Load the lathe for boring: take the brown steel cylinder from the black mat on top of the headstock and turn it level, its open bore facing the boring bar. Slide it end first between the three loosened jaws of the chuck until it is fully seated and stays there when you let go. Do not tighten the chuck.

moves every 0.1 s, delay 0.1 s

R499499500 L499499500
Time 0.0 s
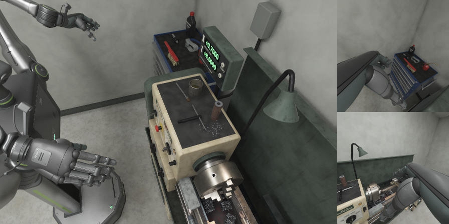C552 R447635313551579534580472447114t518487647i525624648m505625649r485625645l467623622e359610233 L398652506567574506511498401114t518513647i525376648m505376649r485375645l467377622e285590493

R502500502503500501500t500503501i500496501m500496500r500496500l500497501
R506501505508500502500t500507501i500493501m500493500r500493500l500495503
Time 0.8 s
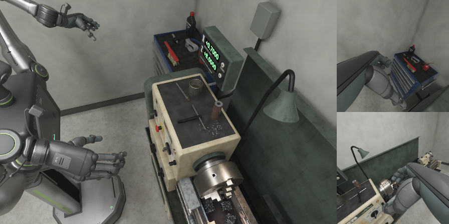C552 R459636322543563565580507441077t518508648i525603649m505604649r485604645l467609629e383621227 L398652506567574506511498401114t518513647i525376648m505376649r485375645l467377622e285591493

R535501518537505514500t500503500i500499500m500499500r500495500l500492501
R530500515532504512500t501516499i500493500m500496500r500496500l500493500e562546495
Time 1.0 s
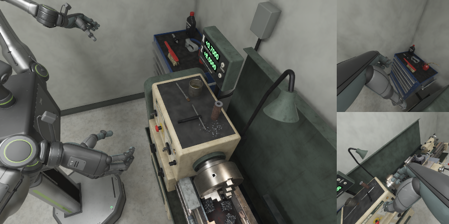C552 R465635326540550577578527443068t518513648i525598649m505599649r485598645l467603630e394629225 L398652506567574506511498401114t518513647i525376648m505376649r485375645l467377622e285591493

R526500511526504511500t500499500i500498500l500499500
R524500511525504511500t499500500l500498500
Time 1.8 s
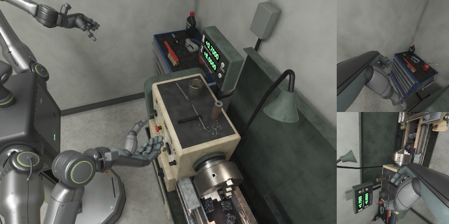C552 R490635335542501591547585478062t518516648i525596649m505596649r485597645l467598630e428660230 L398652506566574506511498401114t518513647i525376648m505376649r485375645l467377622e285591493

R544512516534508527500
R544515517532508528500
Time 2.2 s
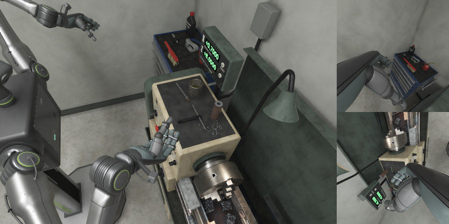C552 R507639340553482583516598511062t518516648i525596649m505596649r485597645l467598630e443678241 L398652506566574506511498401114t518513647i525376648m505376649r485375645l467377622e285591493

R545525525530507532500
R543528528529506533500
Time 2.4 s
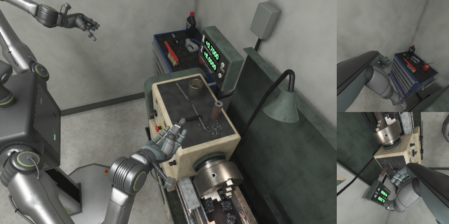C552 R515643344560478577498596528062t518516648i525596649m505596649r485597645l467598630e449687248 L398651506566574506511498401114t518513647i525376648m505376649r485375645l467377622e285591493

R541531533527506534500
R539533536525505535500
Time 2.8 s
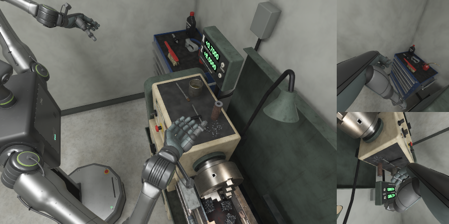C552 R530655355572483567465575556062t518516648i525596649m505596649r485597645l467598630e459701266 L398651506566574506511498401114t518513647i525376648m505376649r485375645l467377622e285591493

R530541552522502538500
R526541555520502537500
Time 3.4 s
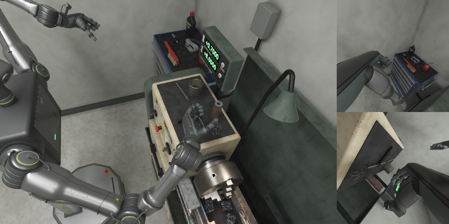C552 R542676381576509564436522573062t518516648i525596649m505596649r485597645l467598630e466716296 L398652506566574506511498401114t518513647i525376648m505376649r485375645l467377622e285591493

R502516526505500515500
R500510517504499510500
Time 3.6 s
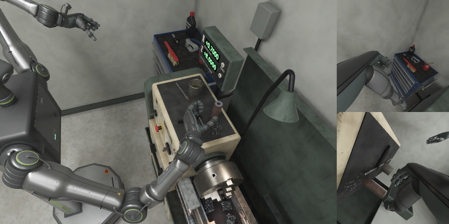C552 R543680387575515564434513574062t518516648i525596649m505596649r485597645l467598630e466717301 L398652506566574506511498401114t518513647i525376648m505376649r485375645l467377622e285591493

R499505508
hold
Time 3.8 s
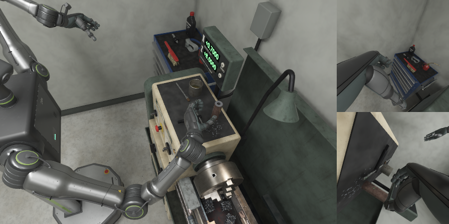C552 R543681389574517565433509574062t518516648i525596649m505596649r485597645l467598630e466718303 L398652506566574506511498401114t518513647i525376648m505376649r485375645l467377622e285591493

hold
hold
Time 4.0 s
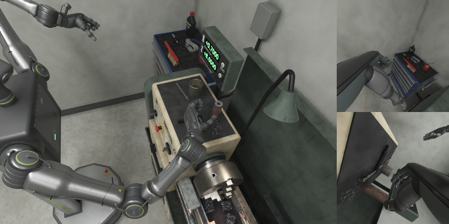C552 R543681389574517565433509574062t518516648i525596649m505596649r485597645l467598630e466718303 L398651506567574506511498401114t518513647i525376648m505376649r485375645l467377622e285591493

R499498499
hold
R499497499
R498497498
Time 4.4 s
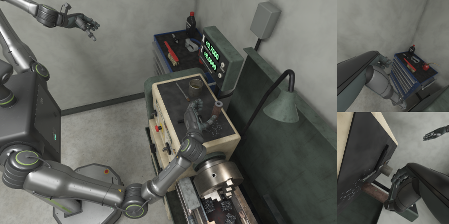C552 R543681389574517565433509574062t518516648i525596649m505596649r485597645l467598630e466718303 L398652506567574506511498401114t518513647i525376648m505376649r485375645l467377622e285591493

hold
hold
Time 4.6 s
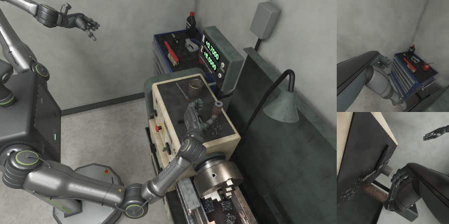C552 R543681389574517565433509574062t518516648i525596649m505596649r485597645l467598630e466718303 L398652506567574506511498401114t518513647i525376648m505376649r485375645l467377622e285591493

hold
R499499499
hold
R500500500
R504503503
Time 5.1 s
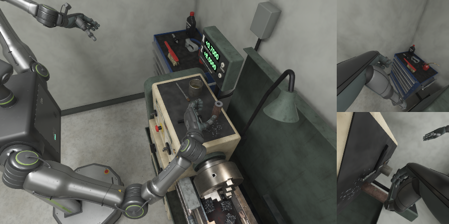C552 R543681389574517565433509574062t518516648i525596649m505596649r485597645l467598630e466718303 L398652506567574506511498401114t518513647i525376648m505376649r485375645l467377622e285591493

R509507507
R514512512
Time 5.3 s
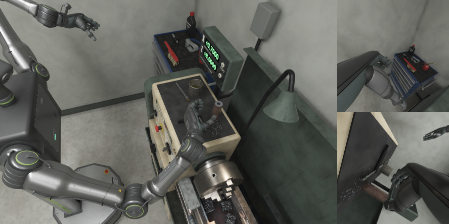C552 R543681389574517565433509574062t518516648i525596649m505596649r485597645l467598630e466718304 L398651506567574506511498401114t518513647i525376648m505376649r485375645l467377622e285591493

R519515516
R521518518500501501500
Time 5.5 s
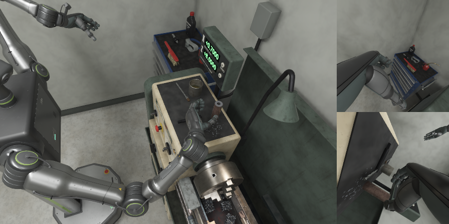C552 R546684391574517565433509574062t518516648i525596649m505596649r485597645l467598630e467718308 L398651506567574506511498401114t518513647i525376648m505376649r485375645l467377622e285591493

R522518518
R520516517
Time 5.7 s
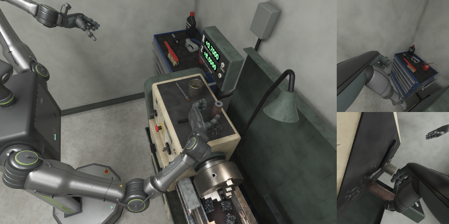C552 R550687395574517565433508574062t518516648i525596649m505596649r485597645l467598630e467717312 L398652506566574506511498401114t518513647i525376648m505376649r485375645l467377622e285591493

R517513514
R512510510
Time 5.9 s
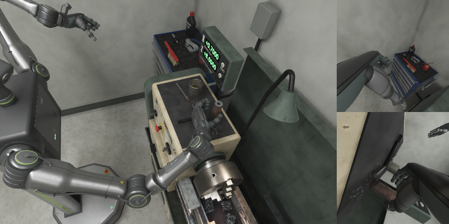C552 R554690398574517565433508574062t518516648i525596649m505596649r485597645l467598630e468716315 L398652506566574506511498401114t518513647i525376648m505376649r485375645l467377622e285591493

R508507507
R504504503
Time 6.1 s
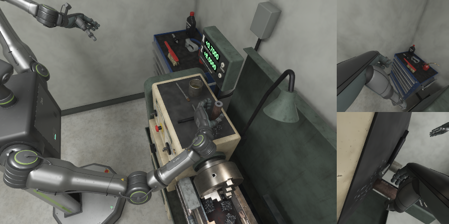C552 R556692400574517565433508574062t518516648i525596649m505596649r485597645l467598630e468716317 L398652506567574506511498401114t518513647i525376648m505376649r485375645l467377622e284591494

R501501501
hold
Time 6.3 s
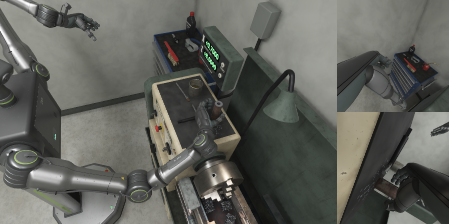C552 R557692400574517565433508574062t518516648i525596649m505596649r485597645l467598630e468715318 L398652506567574506511498401114t518513647i525376648m505376649r485375645l467377622e284591494

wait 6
Rt500503500i500496500m500496500r500496500l500497500
Rt500505500i500495500m500495500r500495500l500495500
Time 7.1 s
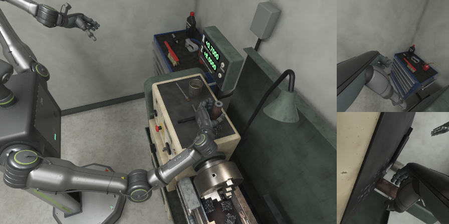C552 R557692400574517565433508574062t518516648i525596649m505596649r485597645l467598630e468715318 L398652506567574506511498401114t518513647i525376648m505376649r485375645l467377622e284591494

Ri500495500m500495500r500495500
Rt500504500i500494500m500495500r500495500l500495500
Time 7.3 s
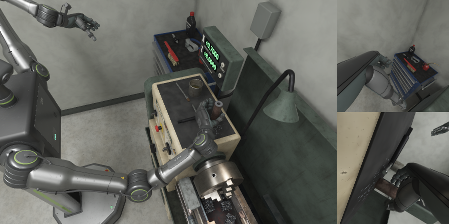C552 R557692400574517565433508574055t518519648i525592649m505592649r485593645l467594630e468715318 L398652506567574506511498401114t518513647i525376648m505376649r485375645l467377622e284591494

Rt500504500i500494500m500495500r500495500l500495500
Rt500504500i500494500m500495500r500495500l500495500
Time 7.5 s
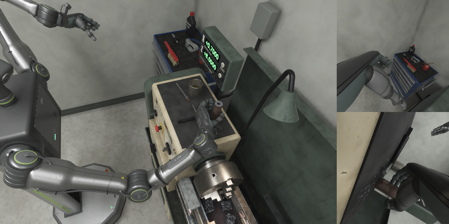C552 R557692400574517565434508574051t518521648i525590650m505590649r485591645l467593630e468715318 L398652506567574506511498401114t518513647i525376648m505376649r485375645l467377622e284591494

Rt500504500i500494500m500495500r500495500l500495500
Rt500504500i500494500m500495500r500495500l500495500
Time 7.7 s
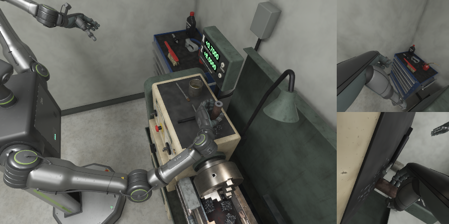C552 R557692400574517565434508574043t518524648i525585650m505586649r485586645l467588630e468715318 L398652506567574506511498401114t518513647i525376648m505376649r485375645l467377622e284591494

Rt500505500i500494500m500495500r500495500l500495500
Rt500505500i500499500m500495500r500495500l500495500
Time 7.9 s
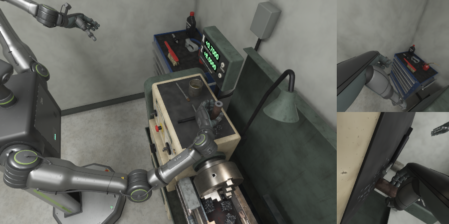C552 R557692400574517565433508574038t518526648i525582650m505582649r485583645l467585630e468715318 L398652506567574506511498401114t518513647i525376648m505376649r485375645l467377622e284591494

R499500499t500505500m500495500r500495500l500495500
Rt500500499i500500499m500498500r500495500l500495500
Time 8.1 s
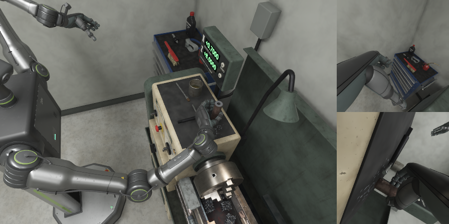C552 R557692400574517565433508574035t518528648i525582650m505580649r485580645l467582630e468715318 L398652506567574506511498401114t518513647i525376648m505376649r485375645l467377622e284591494

Rt501514497i500489498m500497499r500495500l501495500
Rt503527492i499482495m500493497r500496499
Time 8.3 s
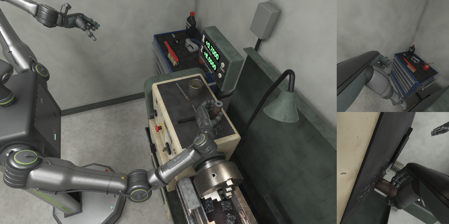C552 R557693400574517565433508574034t518528648i525581649m505580650r485578645l467578630e468715318 L398652506567574506511498401114t518513647i525376648m505376649r485375645l467377622e285591493

Rt504538487i499478494m500490496r500494498
R499499498i499479493
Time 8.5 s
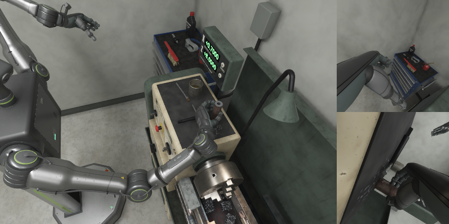C552 R557693400574517565433508574031t518530648i525580649m504579649r485577645l468576630e468715318 L398652506567574506511498401114t518513647i525376648m505376649r485375645l467377622e285591493

Ri500478493m501490496l500499500
hold
R499499498500500500500
hold
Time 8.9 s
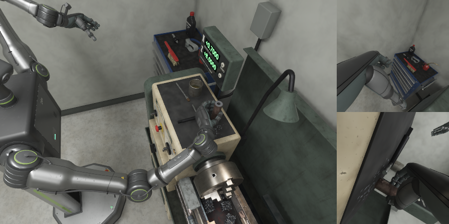C552 R557692401574518565433508574031t518530648i526579649m505578649r485577645l468575630e469715318 L398652506567574506511498401114t518513647i525376648m505376649r485375645l467377622e285591493

hold
R498495497
R497489496
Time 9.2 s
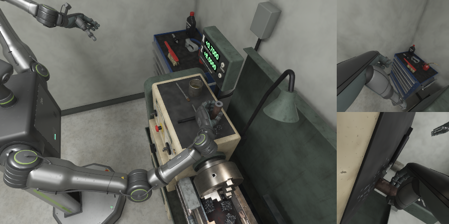C552 R557692400574518565433508574031t518530648i526579649m505578649r485577645l468575630e469715318 L398652506567574506511498401114t518513647i525376648m505376649r485375645l467377622e284591493

R496481493
R496473490501500500500
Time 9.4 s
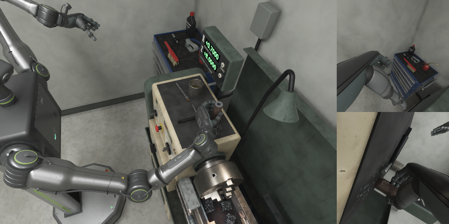C552 R557691400574518564434508574030t521530648i526580650m505578649r485575644l468575630e469715317 L399652506566574506511498401114t518513647i525376648m505376649r485375645l467377622e284591494

R495465483503501502500
R496463475506502504500t499537487r501496499
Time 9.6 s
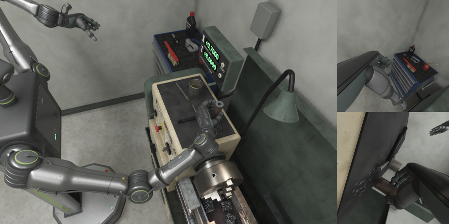C552 R557686397574518564434507574030t521530648i526580650m505578649r485575644l468575630e470712315 L399652506566574506511498401114t518513647i525376648m505376649r485375645l467377622e284591494

R498468464509504507500
R502478455512505510500
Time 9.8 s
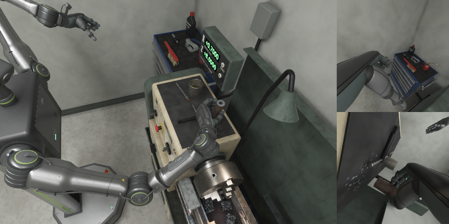C552 R556682394575518564434503575030t521531648i526580650m505578649r485575644l468575630e470711313 L398652506566574506511498401114t518513647i525376648m505376649r485375645l467377622e284591494

R504488451514506512500
R506495450516507512500
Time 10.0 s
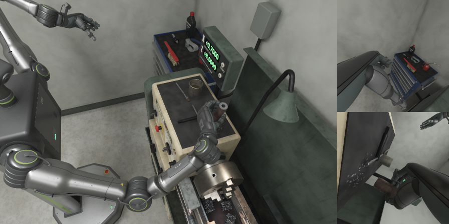C552 R557678384576519563438491578030t521530648i526580650m505578649r485575645l468575630e469711304 L398652506567574506511498401114t518513647i525376648m505376649r485375645l467377622e284592494

R507499452516507512500
R506500453515507512500t498537487m500491497
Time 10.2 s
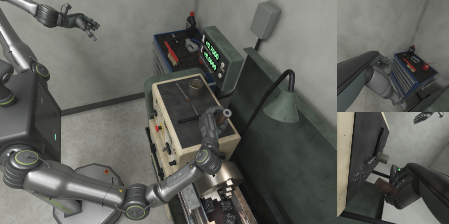C552 R559679376577519561442479579030t521530648i526580650m505578649r485575644l468575630e467712298 L399651506566574506511498401114t518513647i525376648m505376649r485375645l467377622e284591494

R506500453515507512500
R505500453515507512500
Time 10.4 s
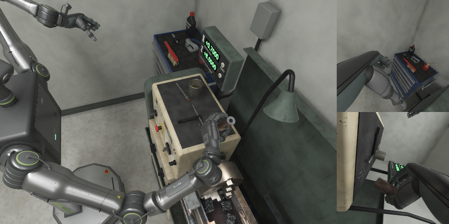C552 R560679368578519560447468579030t520530648i526580650m505578649r485575645l468575630e465714292 L399651506566574506511498401114t518513647i525376648m505376649r485375645l467377622e284591494

R506500453515507512500
R506500453515507512500
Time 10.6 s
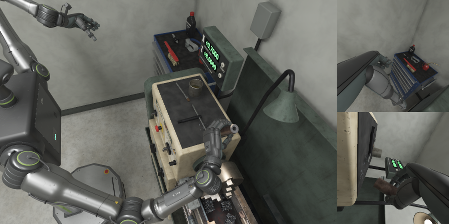C552 R561679362578519559451460578030t520530648i526579650m505578649r485575645l468575630e464714289 L398651506566574506511498401114t518513647i525376648m505376649r485375645l467377622e284591494

R507500453515506513500
R506500453515506513500
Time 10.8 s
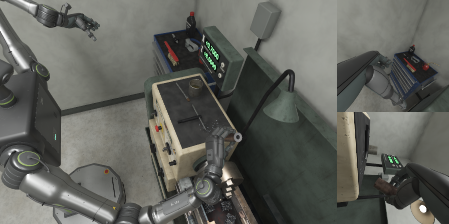C552 R563680352579521557459448575030t520530648i526579650m505578649r485575645l468575630e461716281 L398651506566574506511498401114t518513647i525376648m505376649r485375645l467377622e284591494

R506500453515507512500t498537486i498478493
R505500454515507512500
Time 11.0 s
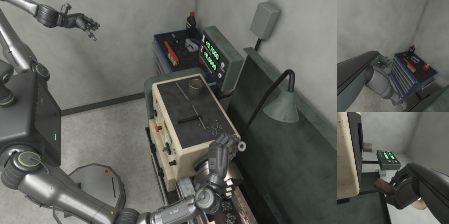C552 R565681344579522557466438571031t519530648i526579650m505578649r485575645l468575630e459716276 L399651506566574506511498401114t518513647i525376648m505376649r485375645l467377622e284591494

R506500454515507512500
R506500454515507512500
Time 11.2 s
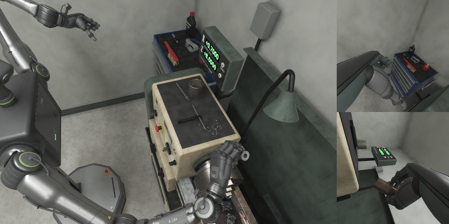C552 R566681336580523555474430566031t519530648i526579649m505577649r485575645l468575630e456716272 L399651505566574506511498401114t518513647i525376648m505376649r485375645l467377622e284591494

R506502455515507512500
R506505455515507513500
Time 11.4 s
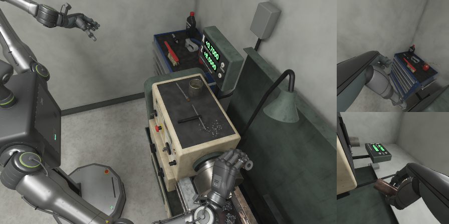C552 R568682328581524554482423561031t518529648i526578649m505577649r485575645l468575630e454716268 L398651505566574506511498401114t518513647i525376648m505376649r485375645l467377622e284591494

R505507457515507513500
R505510458515507513500
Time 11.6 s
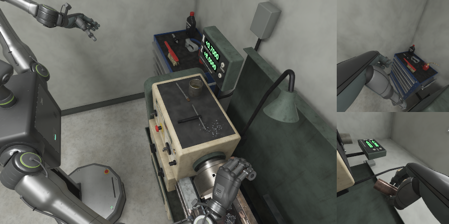C552 R569683320581526553491416554031t518529648i526578649m505577649r485575645l468575630e452717265 L399651505566574506511498401114t518513647i525376648m505376649r485375645l467377622e284591494

R505514459515507512500
R505519461515507512500
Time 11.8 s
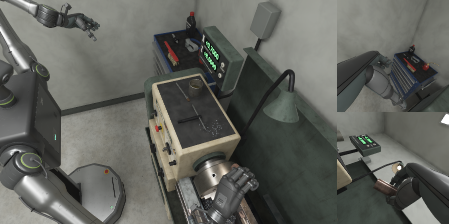C552 R570686313581527553499412547031t517529648i526578649m505577649r485576645l468575630e450717262 L399651505566574506511498401114t518513647i525376648m505376649r485375645l467377622e284591494

R504524463514507512500
R503530466514507512500i499481493m500493497
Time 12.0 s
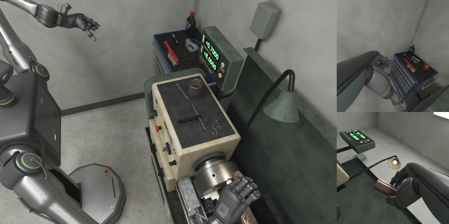C552 R571690307581528552507408539031t517529648i525577649m505577649r485576645l467575630e448719260 L399651505566574506511498401114t518513647i525376648m505376649r485375645l467377622e284591494

R502538469514506512500
R502545474514506512500
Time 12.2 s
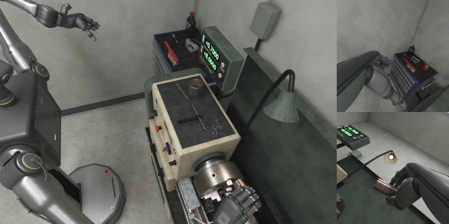C552 R572697301580530551516406531031t516528648i526577649m505577648r485576645l467575630e445721258 L399651505566574506511498401114t518513647i525376648m505376649r485375645l467377622e284591494

R501551480513506511500t502539486i498482494l500498500
R500554486511505509500
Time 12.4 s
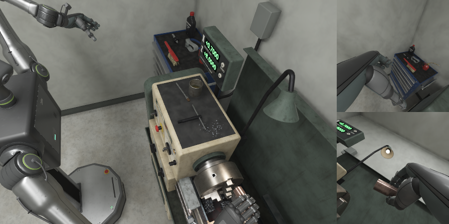C552 R573705297580531551523405522031t516528648i525577649m505577648r485576645l467575630e443725259 L398651505566574506511498401114t518513647i525376648m505376649r485375645l467377622e285591494

R498556493509505508500
R497556498507504506500t503539486m500494498l500500499
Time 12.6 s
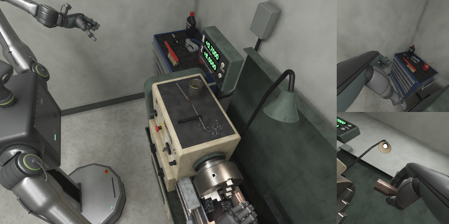C552 R573713295580532551527405517031t516528648i524577649m505577648r485575645l467574630e442727259 L399651505566574506511498401114t518513647i525376648m505376649r485375645l467377622e285591494

R497556502506503506500
R496553504506502505500
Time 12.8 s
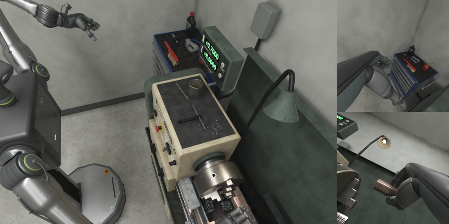C552 R573726295580533551532406511031t516528648i524577649m505577648r485575645l467575629e440733263 L399651505566574506511498401114t518513647i525376648m505376649r485375645l467377622e285591494

R496549505505502504500
R496543505504502503500
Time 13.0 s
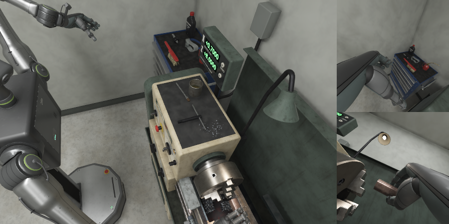C552 R573733295579534551534406509031t516528648i524577649m505577648r485575645l467575629e440735264 L399651505566574506511498401114t518513647i525376648m505376649r485375645l467377622e285591494

R497535504503502503500
R497528503t504539486
